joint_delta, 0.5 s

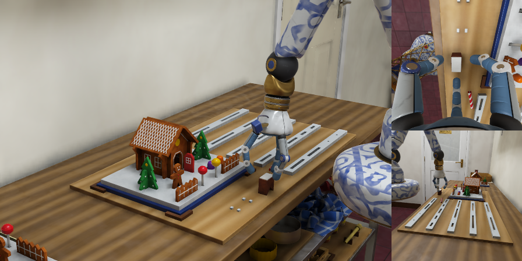R joints -17 21 -22 138 43 26 10, 382 27 849, 7 17 -98, 61 -79 -10, 59, tips 0 -37 147, 33 19 147, -33 19 147. Torso joints 513. Camera 314 1274 1397, 18 -92 -34, -98 -20 1

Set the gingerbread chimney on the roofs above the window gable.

R534539541499553467444470t500517500i486492500m514492500
